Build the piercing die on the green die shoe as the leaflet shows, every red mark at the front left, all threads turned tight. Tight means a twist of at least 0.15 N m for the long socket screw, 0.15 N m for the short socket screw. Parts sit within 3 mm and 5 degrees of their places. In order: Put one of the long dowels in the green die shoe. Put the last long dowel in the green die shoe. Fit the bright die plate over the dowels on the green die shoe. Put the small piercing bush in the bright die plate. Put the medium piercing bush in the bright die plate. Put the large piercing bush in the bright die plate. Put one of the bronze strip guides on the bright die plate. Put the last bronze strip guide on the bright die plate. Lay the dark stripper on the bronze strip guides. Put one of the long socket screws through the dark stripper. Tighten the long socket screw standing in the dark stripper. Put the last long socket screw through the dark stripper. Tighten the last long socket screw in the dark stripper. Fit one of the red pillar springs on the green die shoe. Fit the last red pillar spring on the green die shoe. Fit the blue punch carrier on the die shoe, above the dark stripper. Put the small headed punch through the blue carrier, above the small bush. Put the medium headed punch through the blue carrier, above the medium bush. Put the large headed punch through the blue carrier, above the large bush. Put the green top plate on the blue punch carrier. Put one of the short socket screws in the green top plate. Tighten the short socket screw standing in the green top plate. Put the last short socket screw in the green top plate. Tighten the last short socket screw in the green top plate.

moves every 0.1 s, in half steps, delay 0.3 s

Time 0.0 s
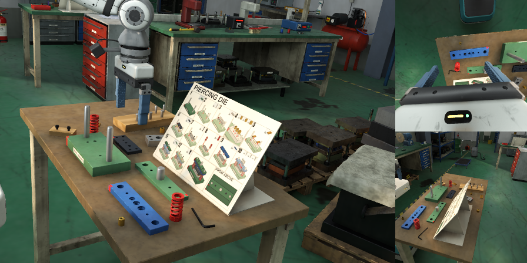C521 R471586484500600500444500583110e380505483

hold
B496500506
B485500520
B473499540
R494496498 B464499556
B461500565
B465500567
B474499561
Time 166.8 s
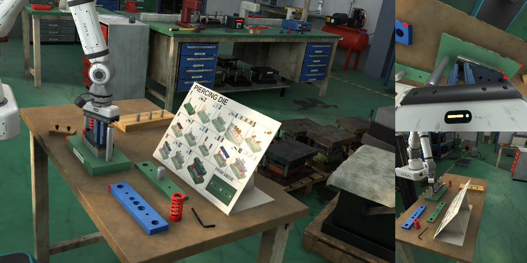C521 R437641562500600500427500569012e398497565

R504498500500620498500
R504498500500620500500
R504498500502620498500
R502498500500620498500
R502498498500620498500
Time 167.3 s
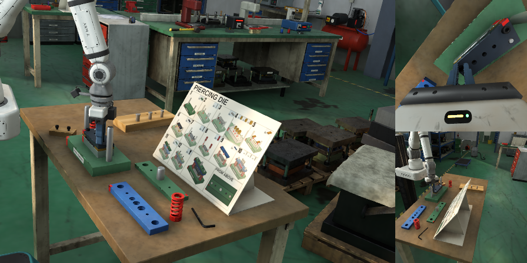C521 R437641562499600500541501591012e398497565

R502498498500620498500
R502498498500620498500
R502498498500620498500
R502498498500620498500
R500498498500620498500
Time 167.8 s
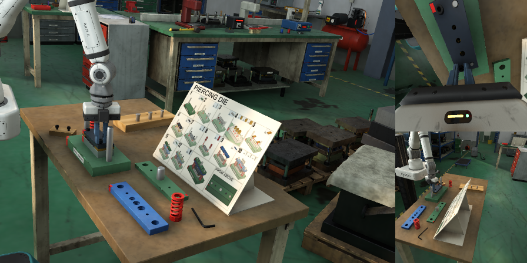C521 R437641563500600500600500503012e398497565

R500498498500620498500
R500498498500620500500
R500498498500612500500
R500498500500572500500
hold
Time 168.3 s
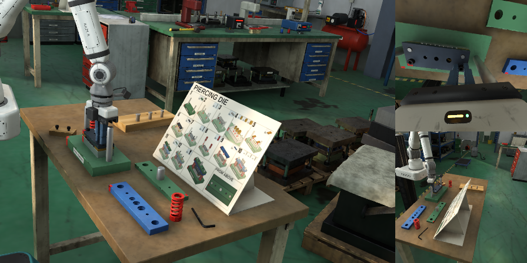C521 R437641562500600500546500411012e398497565

hold
hold
hold
R498496500
hold
hold
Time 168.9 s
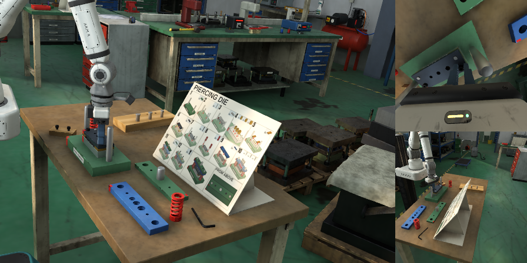C521 R437641562500600500516500401012e398497565

R498494500500500500510
R498494500500492500509
R498494500500450500500
R498496500500406500500
R500500500500384500500
R502502500500380500500
R500500500500380500500
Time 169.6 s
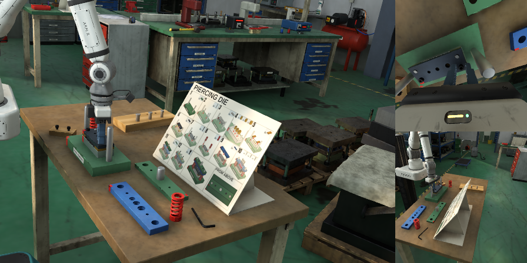C521 R437640562500600500559500419021e398497565

R500500500500380500500
R500500500500380500500
R500500500498380500500
R500500500498380500500
R500498500500380500500
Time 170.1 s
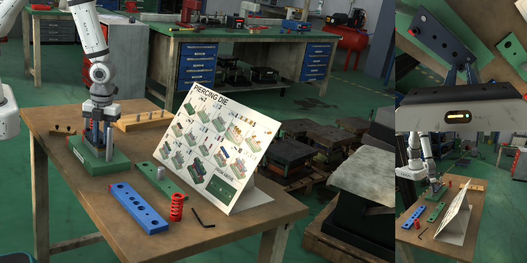C521 R437640562500600500600500507021e398497565

R500498500500380502500
R500500500500380500500
R500500500500380500500
R498500500498380500500
R500500500498380500500
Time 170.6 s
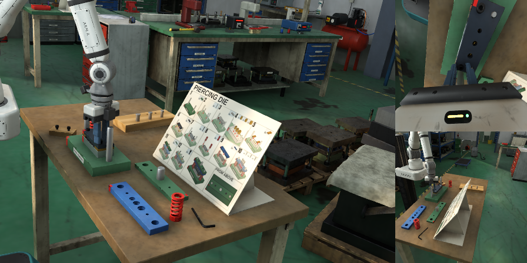C521 R437640562500600500537500593021e398497565

R500500500500380500500
R500500500500380500500
R500498500498380500500
R500498500498380500500
R500500500500380500500
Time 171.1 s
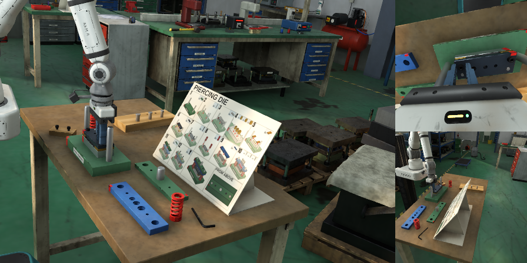C521 R437640562500600500424500565021e398497565

R500500498500380500500
R500500500498380500500
R500500500498380500500
R500500500500380500500
R500500500500380500500
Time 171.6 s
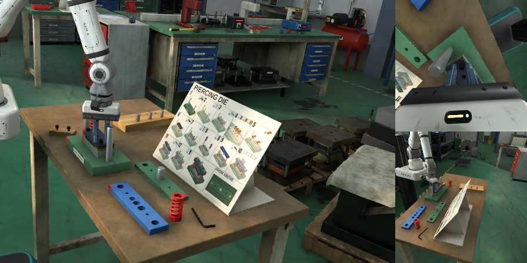C521 R437640562500600500404500471021e398497565

R498500500500388500479
R498498500500430500500
R500498500500476500500
hold
R500500500500508500500
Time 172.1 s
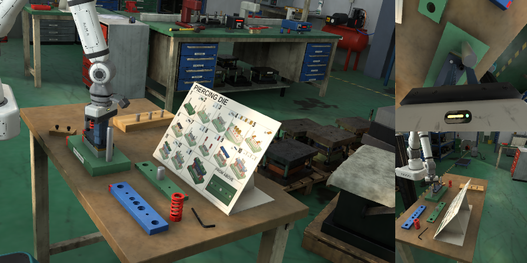C521 R437640562500600500470500405017e398497565

R500500500500550500500
R500500500500596500500
R500500500500616500500
R500500500500620500500
R500500500500620500500
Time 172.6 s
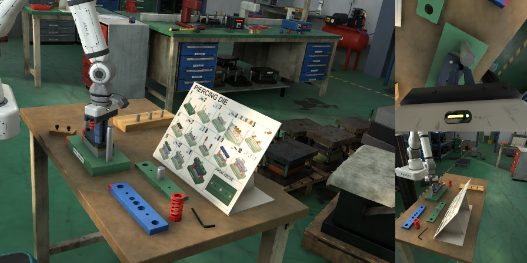C521 R437640562500600500431500428011e398497565

R500500500500620500500
R500500500500620500500
R500500500502620500500
R500500500502620498500
R500500500500620500500
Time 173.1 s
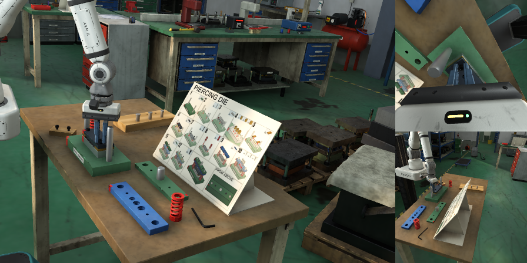C521 R437640562500600500405500531011e398497565

R500500500500620500500
R500500500500620500500
R500500500500620500500
R500500500500620500500
R500500500500620498500
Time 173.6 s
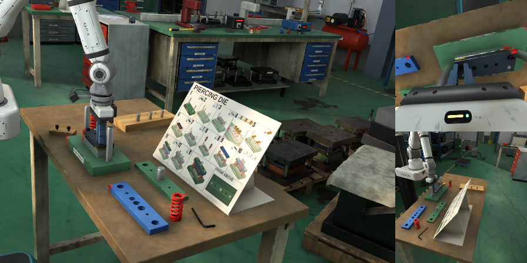C521 R437640562500600500475500597011e398497565

R500498500500620498500
R500498500502620500500
R500498500502620500500
R500498500500620498500
R500498500500620498500
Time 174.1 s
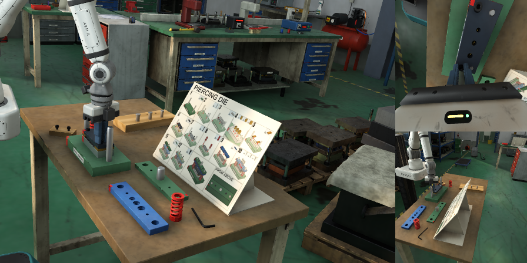C521 R437640562500600500577500564011e398497565

R500498500500618498500
R500498500502620500500
R500498500502620500500
R500498500500620498500
R500498500500620500500
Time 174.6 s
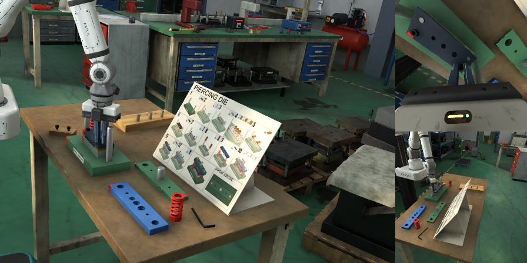C521 R437640562500600500586500449011e398497565

R500498500500612500500
R500498500500570500500
hold
R500498500500504500500
hold
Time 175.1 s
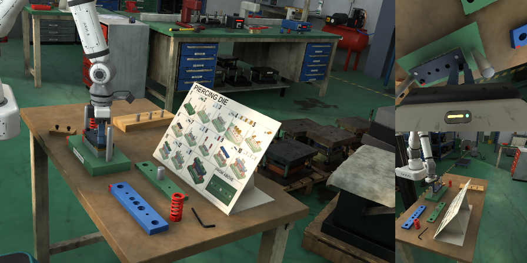C521 R437641562500600500517500401011e398497565

hold
R500498500500500500510
R500498500500492500500
R500498500500450500500
R500498500500404500500
R500500500500384500500
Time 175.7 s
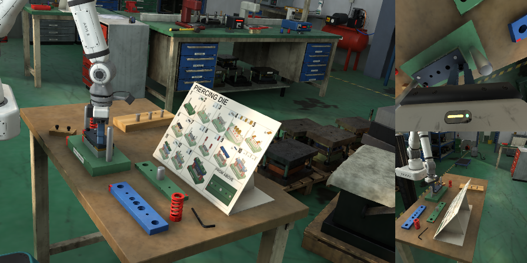C521 R437641562500600500517500401013e398497565

R500500500500380500500
R500500500500380500500
R500500500500380500500
R500500500500380500500
R498500500500380500500
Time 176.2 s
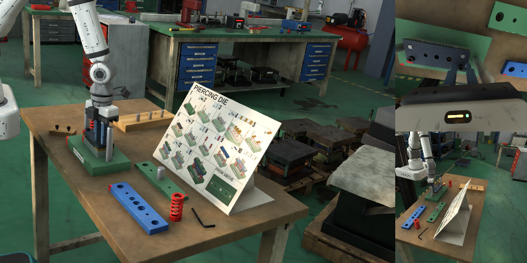C521 R437640562500600500589500454021e398497565

R498500500500380500500
R500500500498380500500
R500500500498380500500
R500500500500380500500
R500498500500380500500
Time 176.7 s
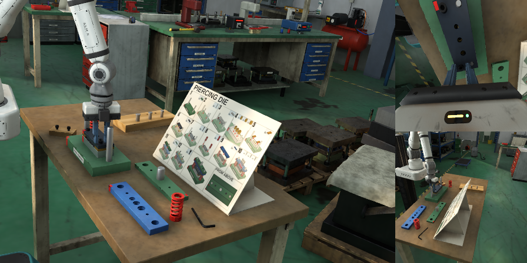C521 R437640562500600500580500560021e398497565

R500498500500380500500
R500500500498380500500
R500500500498380500500
R500500500500380502500
R500500500500380502500
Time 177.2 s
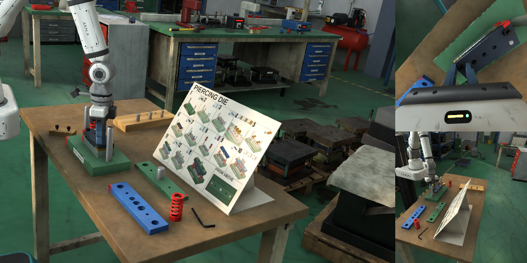C521 R437640562500600500481500598021e398497565

R500500500500380500500
R500500500500380500500
R500498500500380500500
R500500500500380500500
R500500500500380498500
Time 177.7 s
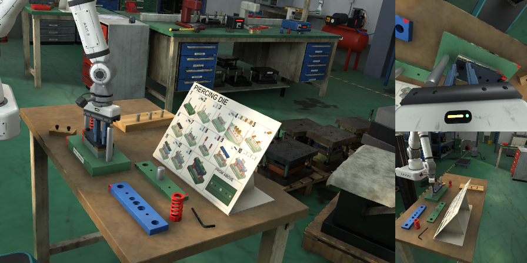C521 R437640562500600500403500526021e398497565

R500500500498380498500
R498498500498380500500
R500498500500388500479
R500500500500430500500
R500500498500476500500
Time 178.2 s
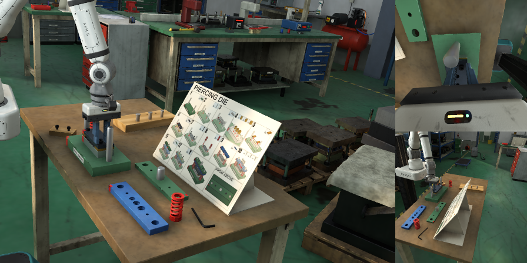C521 R437640562500600500444500417021e398497565

R500500500
R500500500500508500500
R500500500500550500500
R500500500500596500500
R500500500500616500500
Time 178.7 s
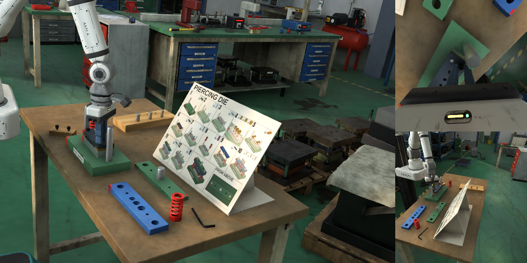C521 R437640562500600500471500404012e398497565

R500500500500618500500
R500500500502620500500
R500500500502620498500
R500500500500620500500
R500500500500620500500
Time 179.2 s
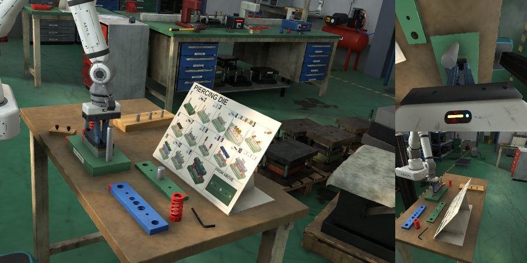C521 R437640562500600500407500464012e398497565

R500500500500620500500
R500500500500620500500
R502500500500620500500
R502498500500620500500
R502498500500620498500
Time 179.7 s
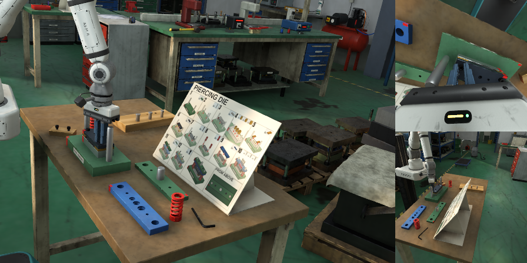C521 R437640562500600500427500568012e398497565

R502498500500620498500
R502498500500620498500
R502498500502620498500
R502498500502620498500
R502498500500620498500
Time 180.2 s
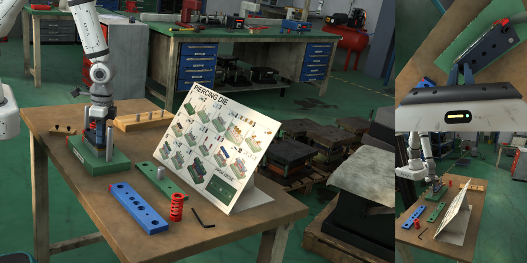C521 R437640562500600499541501591012e398497565

R502498500500620500500
R500498500500620498500
R500498500500620498500
R500498500500620498500
R500498500502620498500
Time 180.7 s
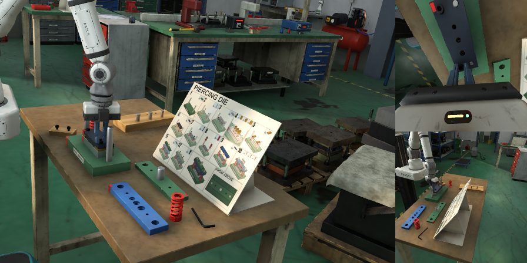C521 R437640562499600500599501514012e398497565

R500498500502620498500
R500498500500620500500
R500498500500612500500
R500498500500570500500
R500498500500526500500
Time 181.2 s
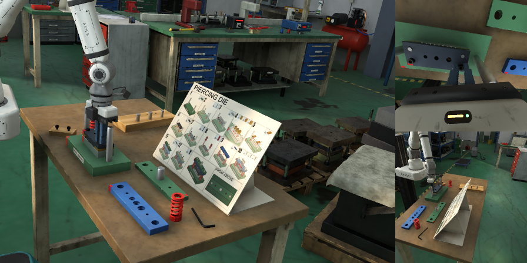C521 R437641562500600500556500417012e398497565

hold
hold
R500498500500500500510
R500498500500490500509
R500498500500450500500
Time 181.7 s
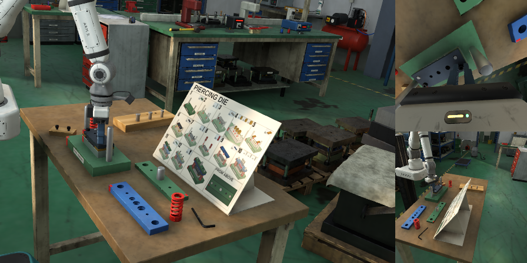C521 R437641562500600500516500401012e398497565

R500498500500406500500
R500500500500384500500
R500500500500380500500
R498500500500380500500
R498500500500380500500
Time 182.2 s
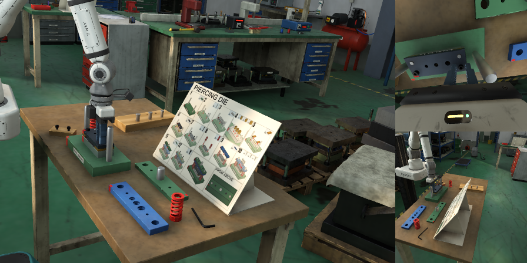C521 R437640562500600500568500427021e398497565

R500500500498380500500
R500500500498380500500
R500498500500380502500
R500498500500380502500
R500500500500380500500
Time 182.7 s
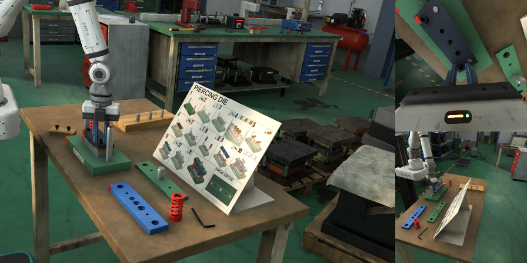C521 R437640562500600500595500530021e398497565

R500500500500380500500
R500500500498380500500
R500500500498380500500
R500500500500380500500
R500500500500380500500
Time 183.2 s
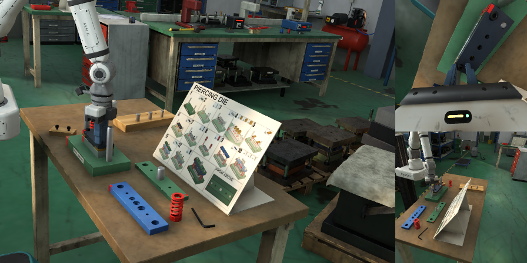C521 R437640562500600500515500599021e398497565

R500500500500380500500
R500500500498380500500
R500498500498380500500
R498498500500380500500
R500500500500380500500
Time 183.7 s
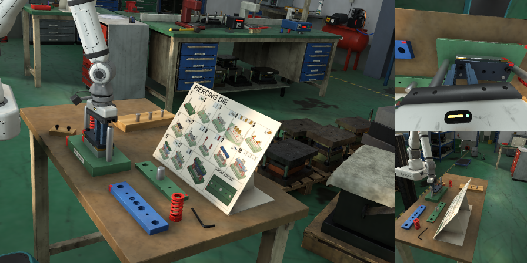C521 R437640562500600500417500556021e398497565

R500500500498380500500
R500500500498380500500
R500500500500380500500
R500500498500380500500
R500500500500388500479
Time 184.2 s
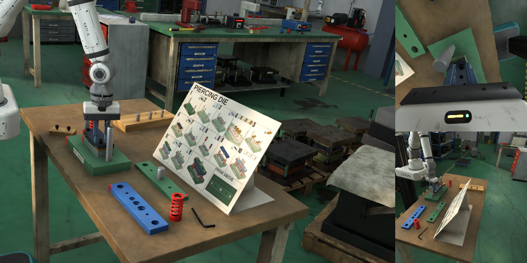C521 R437640562500600500414500450021e398497565

R500498500500430500500
hold
R500500500500496500500
R500500500500508500500
R498500500500550500500
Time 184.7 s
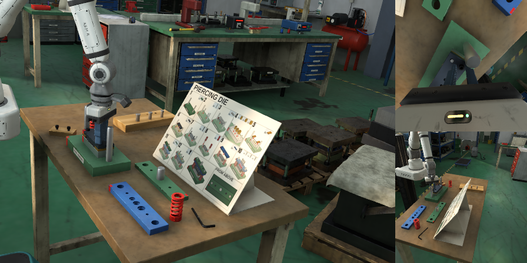C521 R437640562500600500472500404012e398497565

R498500500500596500500
R500500502500616500500
R500500502500620500500
R500500502500620500500
R500500502502620500500
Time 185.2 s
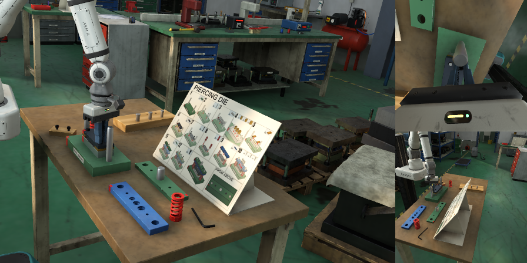C521 R437640562500600500424500435010e398497565

R500500502502618500500
R500500502500618500500
R502500502500620500500
R502500502500620498500
R502500502500620498500
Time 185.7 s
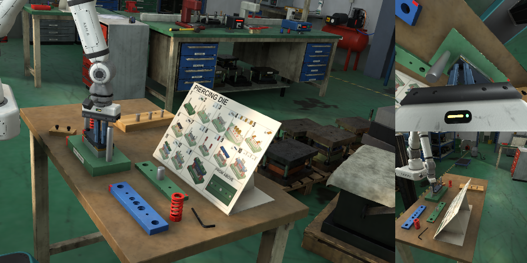C521 R437640562500600500408500540010e398497565

R502500502502620498500
R502500502502620498500
R502500500502620498500
R502500500502620500500
R502500500500620500500
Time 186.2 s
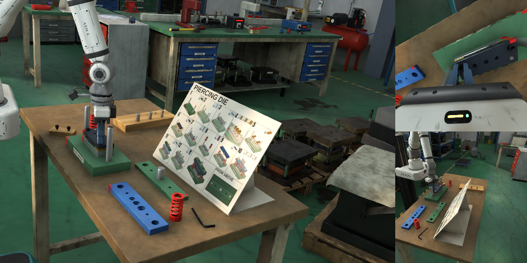C521 R437640562500600500497500600010e398497565

R502500500500620500500
R502498500500620498500
R502498500500620498500
R502498498500618498500
R502498498500618498500
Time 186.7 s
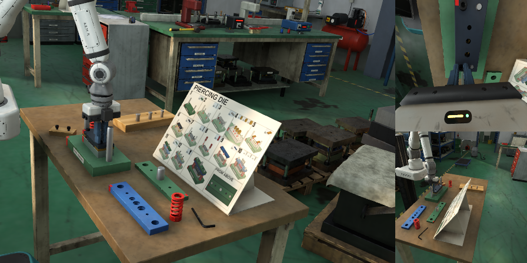C521 R437640562500600500588501547010e398497565

R500498498500620498500
R500498498500620498500
R500498498500620498500
R500498500500620498500
R500498500500612500500
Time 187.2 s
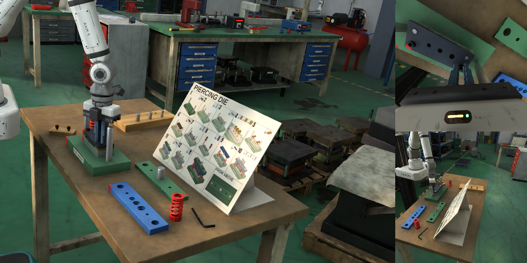C521 R437640562500600500581500441010e398497565

R500498500500570500500
R500498500500526500500
hold
hold
R498498500500498500511
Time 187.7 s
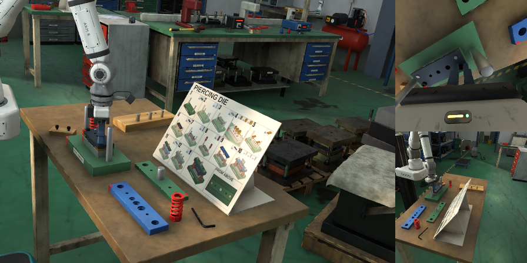C521 R437641562500600500517500402010e398497565

R498498500500490500500
R498498500500450500500
R500498500500408500500
R500500500500386500500
R500500500500382500500
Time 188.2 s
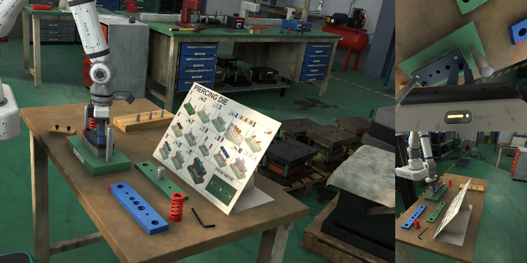C521 R437640562500600500542500409021e398497565

R500500500500382500500
R500500500500382500500
R500500500500380500500
R500500500500380500500
R500498500498382500500
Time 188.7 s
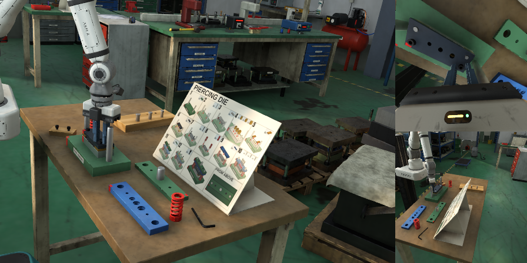C521 R437640562500600500599500485021e398497565

R500500500498382500500
R500500500500382502500
R500500500500380502500
R500500500500380500500
R498500500500382500500
